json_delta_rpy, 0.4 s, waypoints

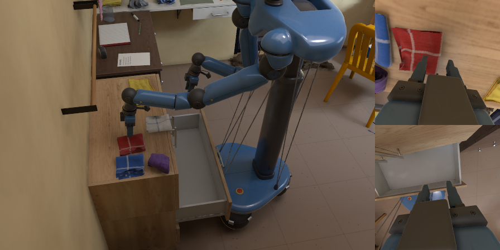R 343 -270 790, 24 1 -97, 0 -100 -1, 45. L 709 68 848, 11 5 -99, 1 -100 -5, 50. Base. Camera 643 1333 2124, -13 -70 -71, -98 17 1

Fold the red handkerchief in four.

{"right": {"position": {"x": -0.4, "y": 0.1, "z": 0.2}}, "left": {"position": {"x": -0.9, "y": 0.8, "z": -32.6}, "rotation": {"roll": -0.1, "pitch": -0.3, "yaw": 0.5}}, "base": {"forward": 0.1, "left": -0.1, "turn_left": 0.0}}
